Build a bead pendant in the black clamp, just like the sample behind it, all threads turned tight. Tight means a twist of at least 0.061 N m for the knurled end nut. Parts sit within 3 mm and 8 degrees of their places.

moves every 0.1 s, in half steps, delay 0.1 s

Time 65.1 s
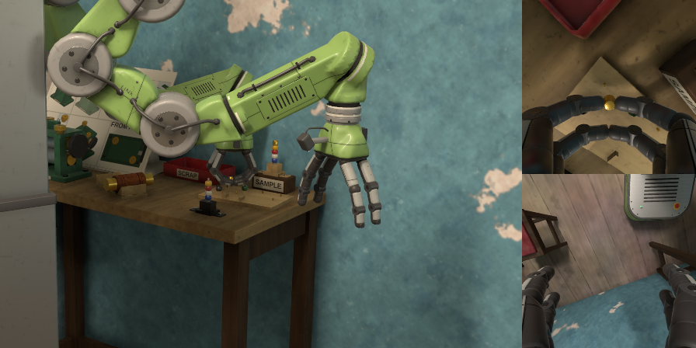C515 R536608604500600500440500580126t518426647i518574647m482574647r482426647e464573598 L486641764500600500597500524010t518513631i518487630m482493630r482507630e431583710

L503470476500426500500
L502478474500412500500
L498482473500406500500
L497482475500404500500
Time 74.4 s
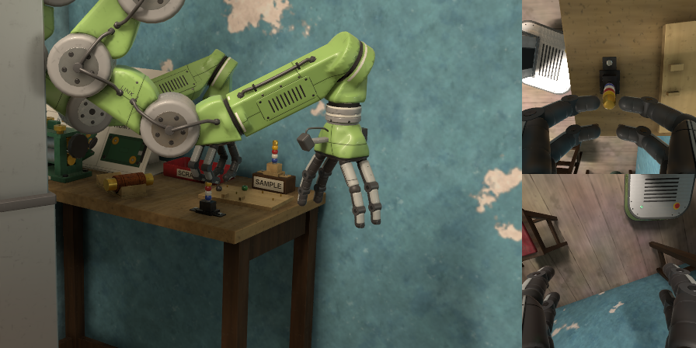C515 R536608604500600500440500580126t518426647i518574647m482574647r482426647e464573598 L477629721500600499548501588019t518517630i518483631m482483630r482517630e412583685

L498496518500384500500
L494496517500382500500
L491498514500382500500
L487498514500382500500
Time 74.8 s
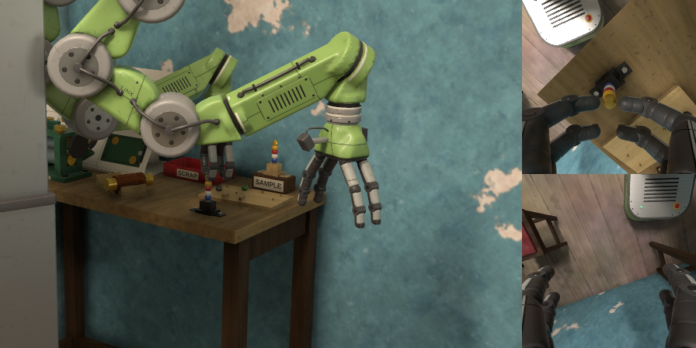C515 R536608604500600500440500580126t518426647i518574647m482574647r482426647e464573598 L478629724500600499474501597019t518517630i518483631m482483630r482517630e414587687

L483498511500382500500
L482498508500382500500e494508499
L481498504500382500500e493502496
L482498500500382500500e491500496
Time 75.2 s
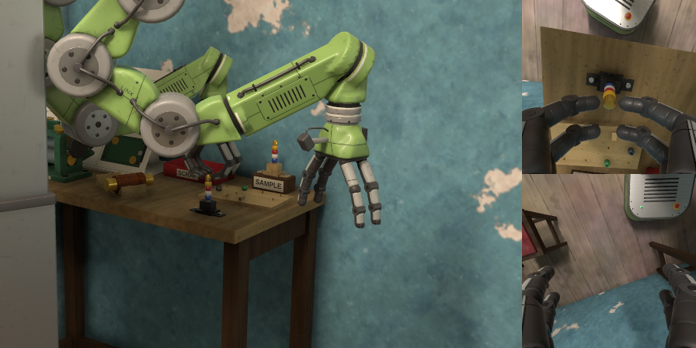C515 R536608604500600500440500580126t518426647i518574647m482574647r482426647e464573598 L475629727501600500409501542019t518517630i518483631m482483630r482517630e413590687

L480498496500382500500e489500494
L481498494500382500500e490498492
L484498490500386500500
L486498489500402500500
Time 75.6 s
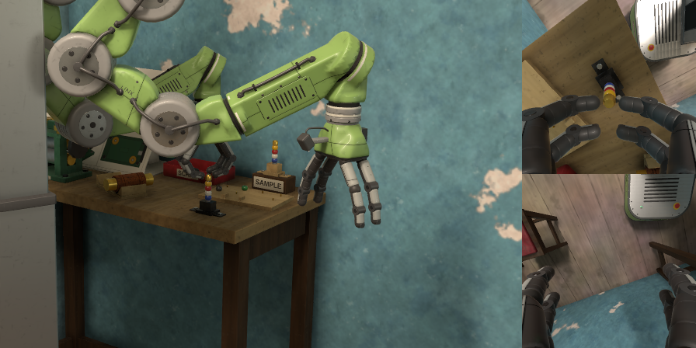C515 R536608604500600500440500580126t518426647i518574647m482574647r482426647e464573598 L471628727501600500415501448019t518517630i518483631m482483630r482517630e410590685

L492498490500424500500
L495498493500456500500
Le496482499
L498500500
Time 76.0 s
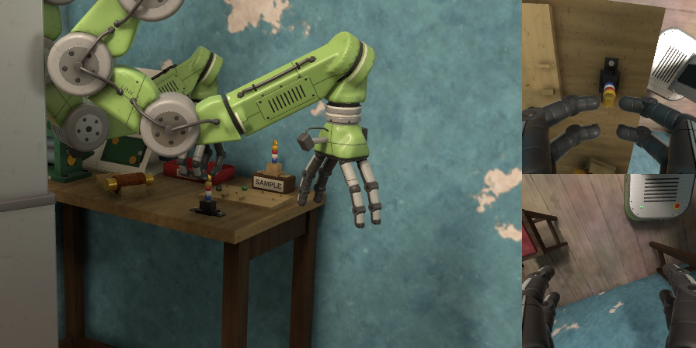C515 R536608604500600500440500580126t518426647i518574647m482574647r482426647e464573598 L469628725501600501455501411019t518517630i518483631m482483630r482517630e409592684

hold
L498498500500500500500
hold
L498500500
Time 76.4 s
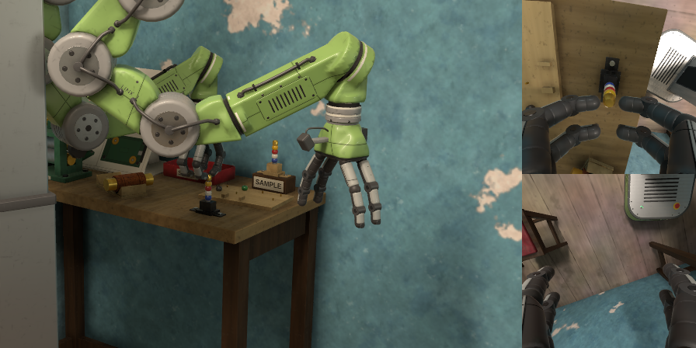C515 R536608604500600500440500580126t518426647i518574647m482574647r482426647e464573598 L469628725500600501456501410019t518517630i518483631m482483630r482517630e409591684

Lt500497500i500503500m500502500r500498500
Lt500495500i500505500m500505500r500496500
Li500505500r500496500
Lt500496500i500505500m500505500r500496500
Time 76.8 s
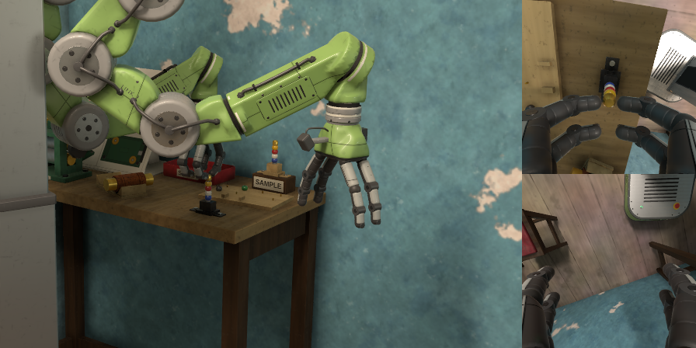C515 R536608604500600500440500580126t518426647i518574647m482574647r482426647e464573598 L469628725500600501456501410016t518516630i518484631m482484630r482516630e409591684

Li500505500m500505500r500496500
Lt500502500i500500499m500505500r500496500
Li500499499m500505500r500496500
Lm500505500r500495500
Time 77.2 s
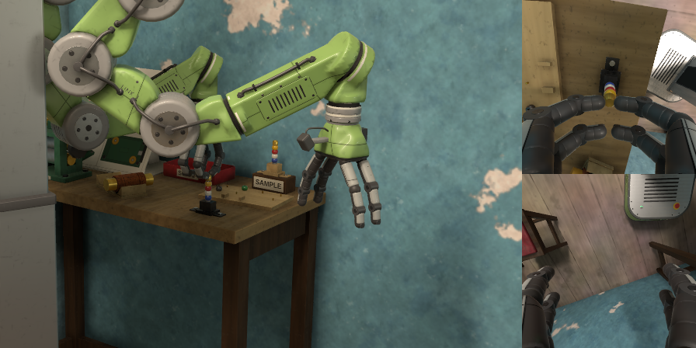C515 R536608604500600500440500580126t518426647i518574647m482574647r482426647e464573598 L469628725500600501456501410009t518513631i518488631m482491630r482510630e409591684

hold
Lt500498499i500502499m500501499r500499499
Lt500495499i500505498m500504497r500496497
Lt500494501i500504501m500502500r500497500
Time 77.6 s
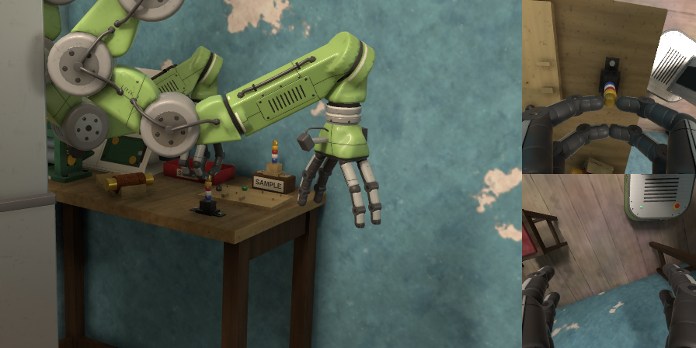C515 R536608604500600500440500580126t518426647i518574647m482574647r482426647e464573598 L469628725500600501456501410012t518514630i518487630m482494631r482507631e409591684

Lt500499500i500501500m500501500r500499500
Lt500498499i500504498m500504498r500496498
L498500500500502500500t500498497i500506496m500506496r500495496
L500500502500514500500t500496498i500506497m500507497r500494497
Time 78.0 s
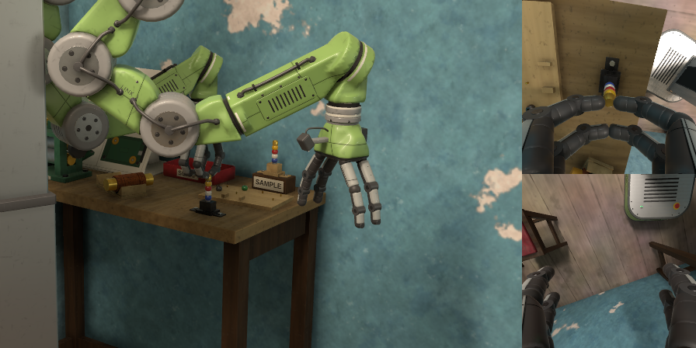C515 R536608604500600500440500580126t518426647i518574647m482574647r482426647e464573598 L469628725500600501456501410008t518512631i518488631m482494631r482507631e409591684

L501500504500532500500
L503500505500554500500i500507497m500507497r500493497
L505500507500574500500t500495498i500508496m500508495r500492496
L508500508500596500500
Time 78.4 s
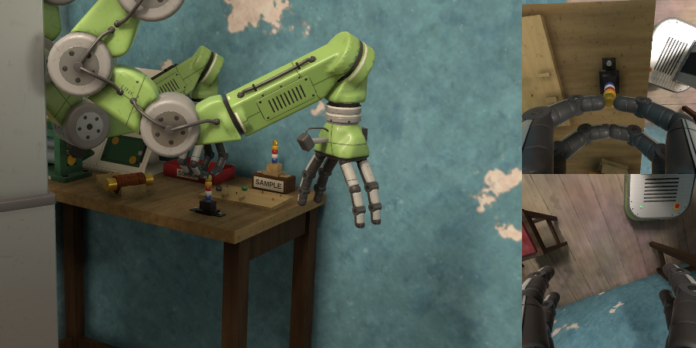C515 R536608604500600500440500580126t518426647i518574647m482574647r482426647e464573598 L470628726500600500442501419008t518512630i518488630m482495631r482507631e409590685

L512500509500612500500t500494497i500509495m500509494r500491495
L515500505500618500500
L516500499500620498500
L515500495500618498500
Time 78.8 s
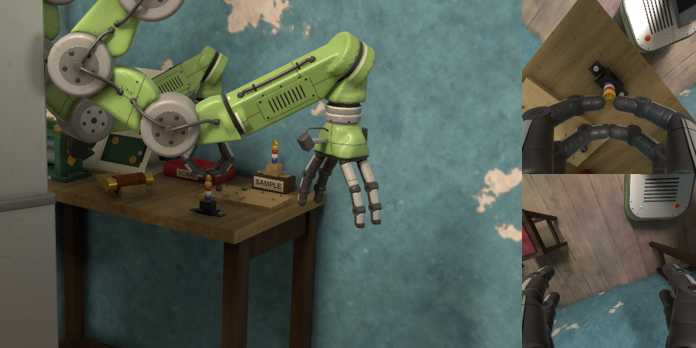C515 R536608604500600500440500580126t518426647i518574647m482574647r482426647e464573598 L473628728500600500401500489007t518511630i518488630m482495631r482506630e411587686

L514500493500618500500
L512500490500620500500
L511500486500620498500
L508500483500620498500
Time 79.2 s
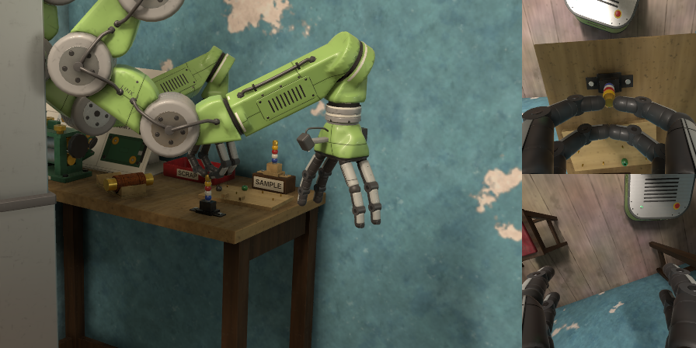C515 R536608604500600500440500580126t518426647i518574647m482574647r482426647e464573598 L476628726500600499428501569007t518511630i518488630m482495631r482506630e413584687

L504500482500618500500
L500500482500618500500
L496500481498620498500
L492500482498620498500
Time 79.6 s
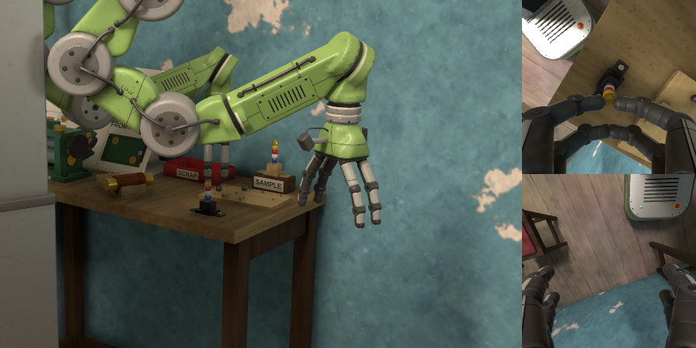C515 R536608604500600500440500580126t518426647i518574647m482574647r482426647e464573598 L477628723500600499507501600007t518511630i518488631m482495631r482506630e412580686

L487500485500620500500
L484500488500620500500
L484500490500618498500
L481500492500618498500
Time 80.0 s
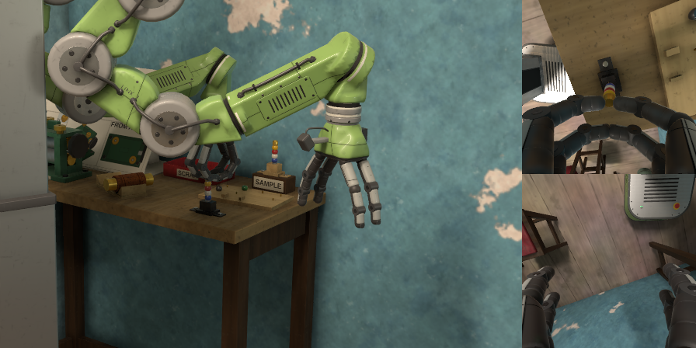C515 R536608604500600500440500580126t518426647i518574647m482574647r482426647e464573598 L475628720499600499582502558007t518511630i518488631m482495631r482506630e409577683

L480500498500618500500
L479500502500620500500
L480500506500620500500
L482500508500618500500e491498496
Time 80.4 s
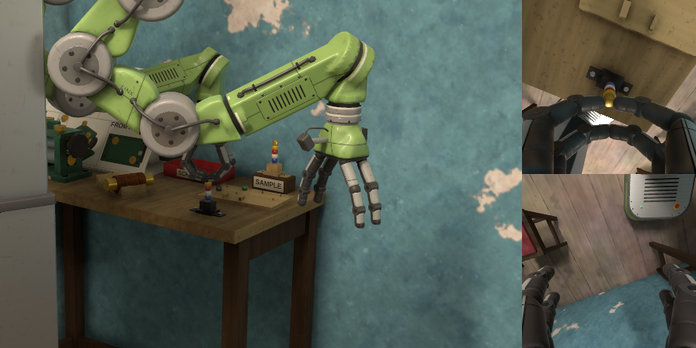C515 R536608604500600500440500580126t518426647i518574647m482574647r482426647e464573598 L472628719499600500599501485007t518511630i518488631m482495631r482506630e406573681

L485500511500616500500e494504499
L489500512500600500500e498504500
L494500511500578500500e500502502
L497500505500544500500e500502502
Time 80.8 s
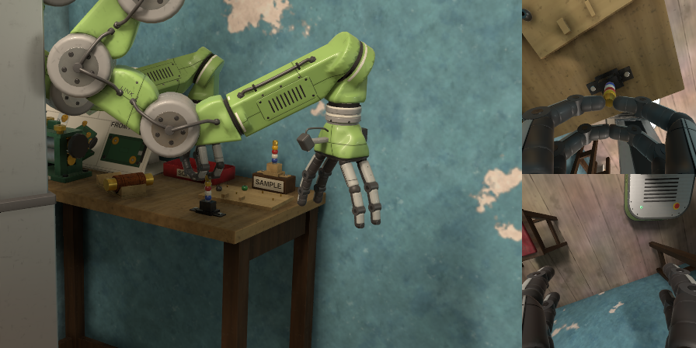C515 R536608604500600500440500580126t518426647i518574647m482574647r482426647e464573598 L469628721499600501547501412007t518511630i518488631m482495631r482506630e404573681

L498500502500516500500
hold
hold
L498500500500498500500t500496498i500507496m500507496r500493496
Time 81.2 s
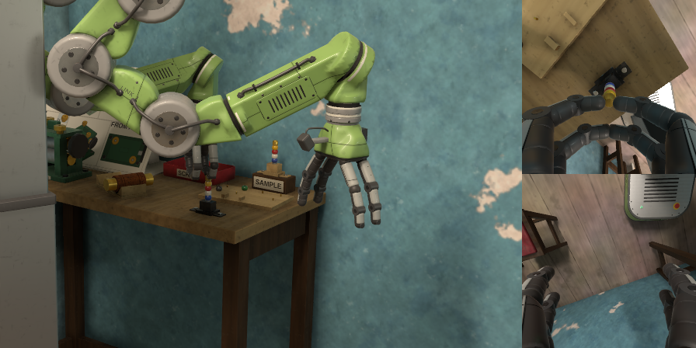C515 R536608604500600500440500580126t518426647i518574647m482574647r482426647e464573598 L469628722499600501528501404007t518511630i518488631m482495631r482506630e404573681

L498500498500494500500t500499499i500503499m500502499r500497499
L499500496500482500500t500501500i500499500m500499500r500501500
L499500494500468500500t500502500m500499500
L502500492500442500500t500502500i500497500m500498500r500502500
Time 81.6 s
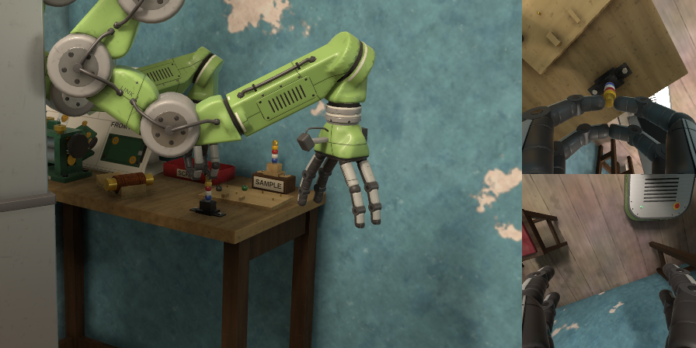C515 R536608604500600500440500580126t518426647i518574647m482574647r482426647e464573598 L469628722499600501534501406008t518512630i518488631m482494631r482507631e404573681

L506500489500418500500t500503500i500497500m500498499r500502499
L508500490500398500500t500505500i500494500m500493500r500507500
L512498490500388500500i500496500m500490500r500509500
L514498493500382500500t500502500i500499500r500507500
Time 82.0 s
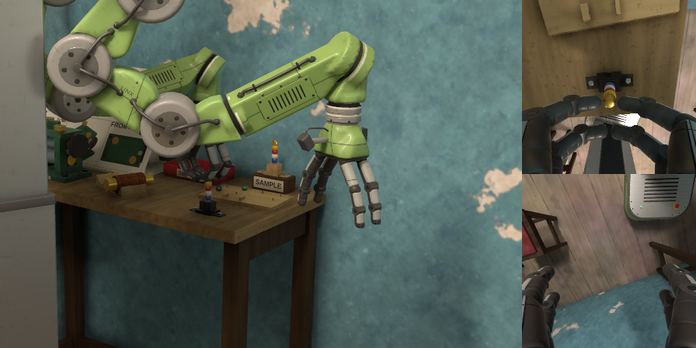C515 R536608604500600500440500580126t518426647i518574647m482574647r482426647e464573598 L470628720499600500579501438016t518516630i518484631m482491631r482510630e405576681

L515498495500382500500
L516500499500382500500
L516500503500382500500t500499500
L515498507500382500500
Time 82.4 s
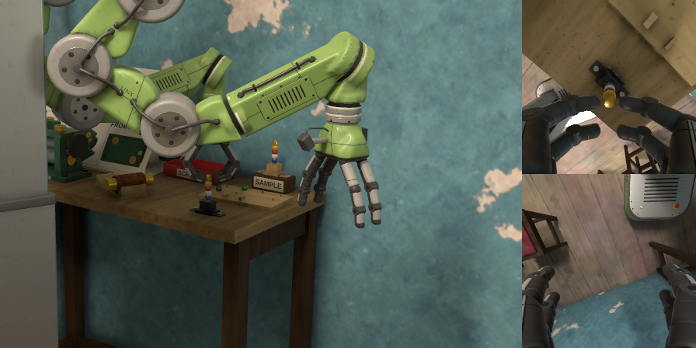C515 R536608604500600500440500580126t518426647i518574647m482574647r482426647e464573598 L474628719499600499595501531019t518518630i518483630m482483631r482517630e408580683

L512498511500382498500
L509498514500382498500
L505500515500382500500
L502500517500382500500
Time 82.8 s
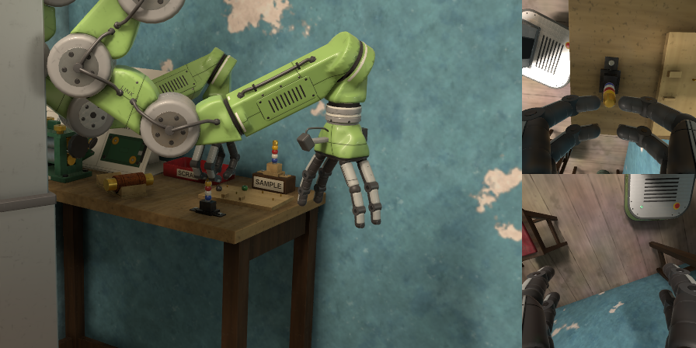C515 R536608604500600500440500580126t518426647i518574647m482574647r482426647e464573598 L477628722500600499538501593018t518517630i518483630m482483631r482517630e412585685

L498500518498382500500
L494498517498384500500
L490498516500384500500
L487498514500382500500
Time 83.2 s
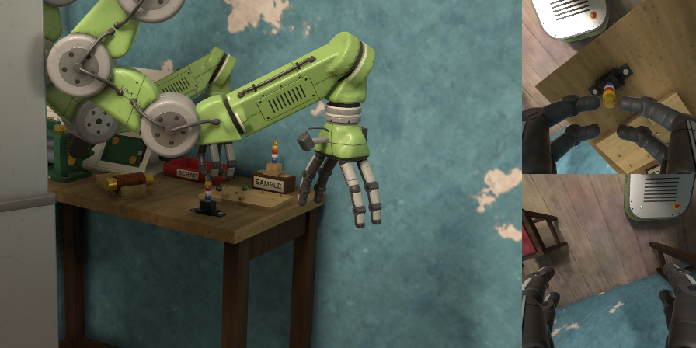C515 R536608604500600500440500580126t518426647i518574647m482574647r482426647e464573598 L477628725501600499454501589018t518517630i518483630m482483631r482517630e414588687

L483500511500382502500e498506502
L482500508500382502500e494500499
L481500504500382500500e491498496
L480498500500382500500e489502494
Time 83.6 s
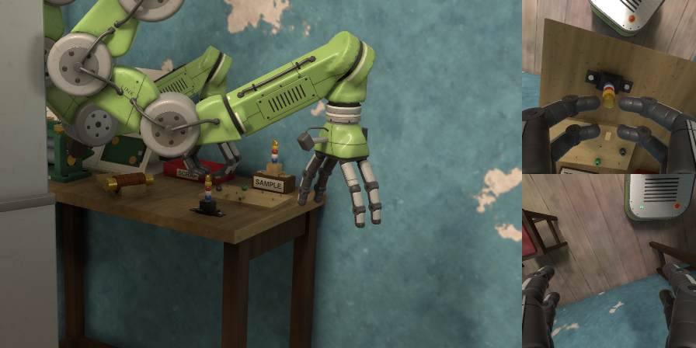C515 R536608604500600500440500580126t518426647i518574647m482574647r482426647e464573598 L474628728501600500402501521018t518517630i518483630m482483631r482517630e413590687

L480498496500382500500e489500494
L481500492500382500500e488500491
L484500490500386500500
L488500489500402500500
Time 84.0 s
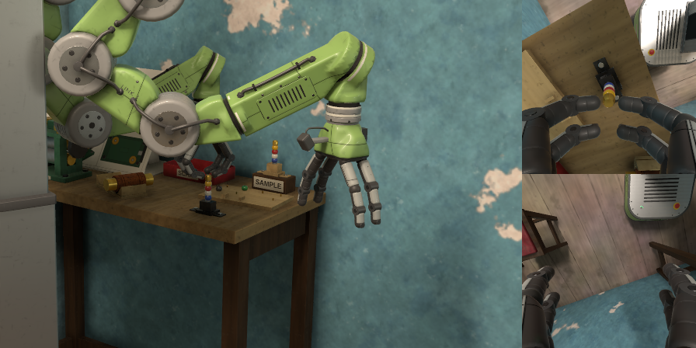C515 R536608604500600500440500580126t518426647i518574647m482574647r482426647e464573598 L471628727501600500415501448018t518517630i518483630m482483631r482517630e410590686

L492500490500424500500
L495498495500456500500
hold
hold
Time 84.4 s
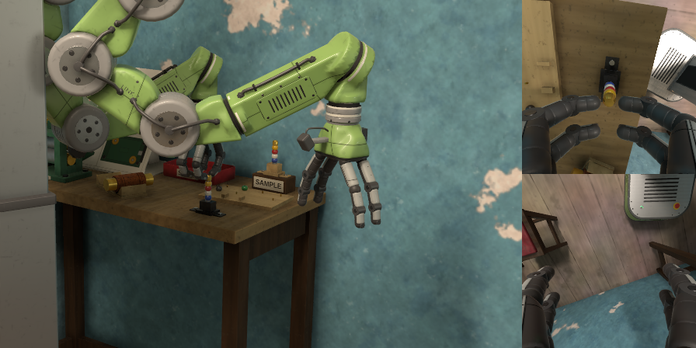C515 R536608604500600500440500580126t518426647i518574647m482574647r482426647e464573598 L469628725500600501456501410018t518517630i518483630m482483631r482517630e409592685

L498500500
L498500500500500500500t500497500i500503500m500503499r500497500
Lt500495500i500505500m500505500r500495500
Li500505500m500505500
Lt500496500i500505500m500505500r500495500
